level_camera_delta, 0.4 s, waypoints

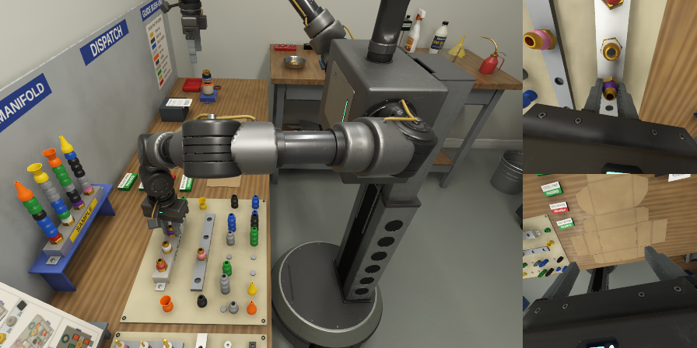R -214 331 1016, 0 100 0, -4 0 100, 110. L -246 680 536, 0 100 0, -98 0 21, 23. Base. Camera 726, 1 65 76, 100 -2 0

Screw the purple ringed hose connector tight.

R500500499500500500500 L499500499499621500492 B500500500
